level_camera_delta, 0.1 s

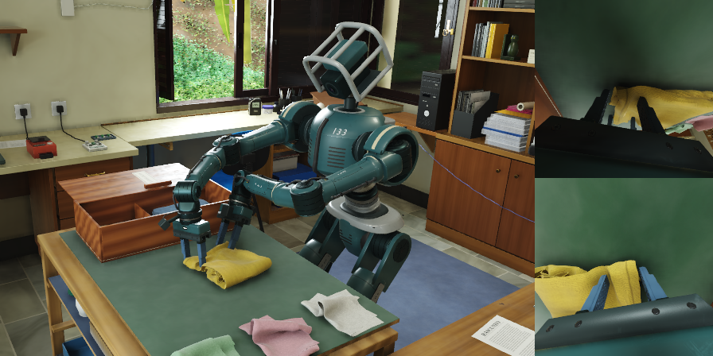R -187 735 1395, 10 99 -10, -77 14 62, 54. L -106 730 1503, -26 83 -49, 69 -20 -70, 49. Base. Camera 764, 1 32 95, 100 -3 0

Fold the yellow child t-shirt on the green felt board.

R503501497499500498493 L501500498498499499496
